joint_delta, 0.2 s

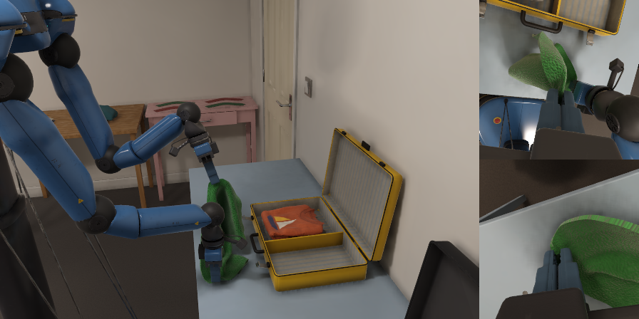R joints -18 13 66 0 -79 -154, 478 -82 25, -1 0 -100, 14 99 0, 6. L joints -14 9 116 11 -105 22, 505 64 288, 27 -27 -92, 1 -96 28, 5. Torso joints 809. Base. Camera 430 -1032 831, 13 91 -40, 99 -16 -4

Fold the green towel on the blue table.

R502495529500476498495 L500500500501501499497 B500500500
